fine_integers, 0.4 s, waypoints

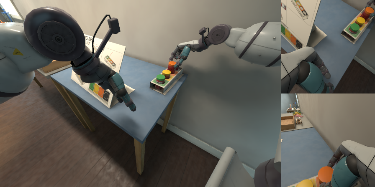R 582 -611 113, 22 47 -85, 91 -42 0, 28, tips 23 23 153, 23 88 155, 8 56 78. L 449 -181 140, -66 -21 -72, -74 32 59, 4, tips 21 -41 153, 24 -76 155, 9 -55 93. Base. Head -40 42. Camera 244 -54 407, 57 -48 -67, -64 -77 0
58155,-61064,11297,-23425,-14915,-6612,2805,2254,2334,15324,2253,8792,15461,844,5567,7835,44876,-18127,14010,14746,-18934,-3379,426,2086,-4057,15341,2367,-7589,15524,870,-5457,9279,0,0,0,-6992,7345

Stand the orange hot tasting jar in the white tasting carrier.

58141,-61003,8309,-23424,-14903,-6626,1273,2424,4554,14905,2552,6696,14962,845,5570,7826,44892,-18143,13961,14735,-18974,-3303,451,2081,-4062,15372,2367,-7588,15526,869,-5459,9200,3,-21,4,-6989,7344
